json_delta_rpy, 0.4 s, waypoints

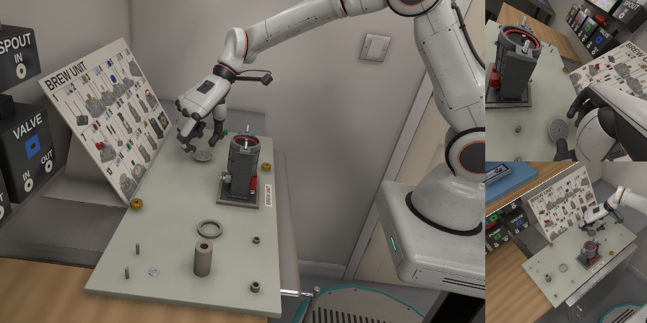R 677 -72 894, 0 0 -100, 56 83 0, 30, tips 22 30 160, 23 101 159, 9 62 105, -14 57 93, -30 55 84. Base. Camera 497 716 1342, 7 -86 -51, -98 -15 12

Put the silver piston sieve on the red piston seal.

{"arm": {"position": {"x": -1.2, "y": 0.8, "z": -9.3}, "thumb": {"thumb_x": 0.3, "thumb_y": 0.1, "thumb_z": -2.7}, "index": {"index_x": 0.2, "index_y": 2.0, "index_z": 0.0}, "middle": {"middle_x": 0.0, "middle_y": -0.3, "middle_z": 0.2}, "ring": {"ring_x": 0.2, "ring_y": 0.0, "ring_z": 0.0}, "little": {"little_x": 0.6, "little_y": 0.0, "little_z": 0.2}}, "base": {"forward": 0.1, "left": -0.1, "turn_left": 0.0}}
